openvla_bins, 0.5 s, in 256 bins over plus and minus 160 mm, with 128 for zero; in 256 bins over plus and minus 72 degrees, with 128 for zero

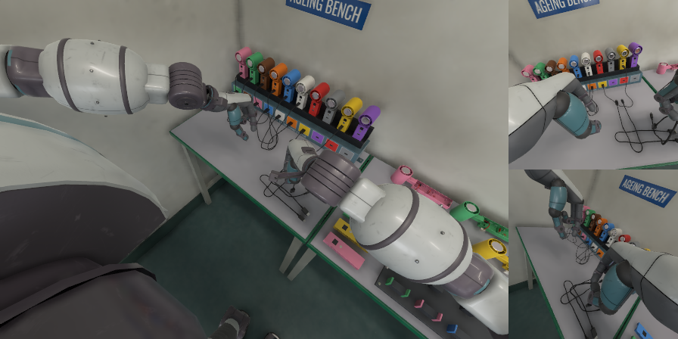R 100 5 659, -15 43 89, 12 -89 45, 0, tips 23 46 133, 28 62 135, 9 56 79. L -18 -126 715, 31 67 68, -52 71 -47, 12, tips 21 -35 153, 23 -81 155, 9 -54 92. Base. Camera 743, 0 -57 -82

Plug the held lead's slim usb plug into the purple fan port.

135 80 62 129 134 155 0 128 128 128 128 128 128 128 128 128 158 143 141 128 130 131 25 128 128 128 128 128 128 128 128 128 128 128 128
